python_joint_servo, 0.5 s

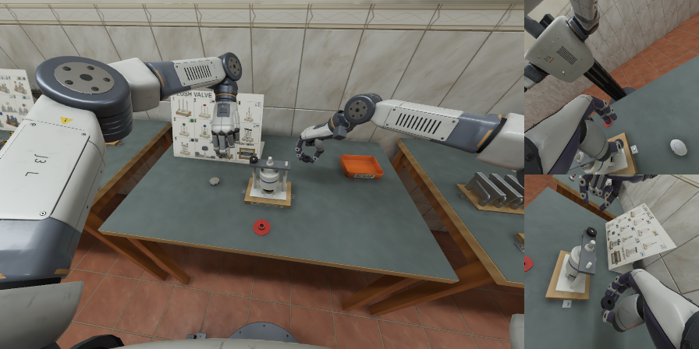R joints 103 42 -105 89 110 -48 -17, 610 -127 157, 0 0 -100, 53 85 0, 20, tips 16 30 124, 24 66 125, 6 63 125, -10 43 56, -22 42 51. L joints 109 13 -120 49 142 -115 -143, 570 147 211, 0 0 -100, 100 5 0, 36, tips 15 -21 124, 23 -72 125, 6 -72 125, -10 -40 66, -21 -39 60. Torso joints 607. Base. Head 3 45. Camera 131 4 541, 71 4 -70, 6 -100 0
right.servo_j([1.795, 0.728, -1.829, 1.551, 1.925, -0.843, -0.299])
right.gripper.move(0.020)
right.move_thumb(0.016, 0.030, 0.124)
right.move_index(0.024, 0.066, 0.125)
right.move_middle(0.006, 0.063, 0.125)
right.move_ring(-0.010, 0.043, 0.056)
right.move_little(-0.022, 0.042, 0.051)
left.servo_j([1.906, 0.221, -2.094, 0.861, 2.479, -2.006, -2.496])
left.gripper.move(0.036)
left.move_thumb(0.015, -0.021, 0.124)
left.move_index(0.023, -0.072, 0.125)
left.move_middle(0.006, -0.072, 0.125)
left.move_ring(-0.010, -0.040, 0.066)
left.move_little(-0.021, -0.039, 0.060)
torso.move(0.607)
base.move(0.000, 0.000, 0.000)
head.move(0.056, 0.781)

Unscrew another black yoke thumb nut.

right.servo_j([1.542, 0.702, -1.804, 1.381, 1.992, -0.770, -0.667])
right.gripper.move(0.005)
right.move_thumb(0.017, 0.043, 0.121)
right.move_index(0.023, 0.061, 0.124)
right.move_middle(0.006, 0.058, 0.123)
right.move_ring(-0.011, 0.043, 0.056)
right.move_little(-0.022, 0.041, 0.051)
left.servo_j([1.860, 0.011, -2.108, 0.698, 2.564, -1.987, -2.443])
left.move_middle(0.006, -0.073, 0.125)
left.move_little(-0.021, -0.039, 0.059)
head.move(0.054, 0.781)
